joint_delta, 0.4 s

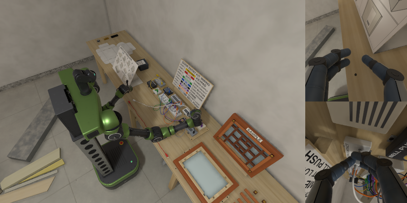R joints 15 44 60 55 -65 159, 787 -238 64, 13 63 -77, -95 -15 -28, 0, tips 0 -9 145, 12 -1 143, -12 12 146. L joints -2 -9 141 -27 -92 132, 403 365 71, 0 77 -64, 92 -24 -30, 22, tips 0 20 146, 12 -19 146, -12 -19 147. Torso joints 488. Base. Camera 20 -798 1360, 33 52 -79, 85 -53 0

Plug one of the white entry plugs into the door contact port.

R498497482506513483500t500514494i500496498m500481491 L500501498500500500499t500500500i500500500m500500500 B500500500
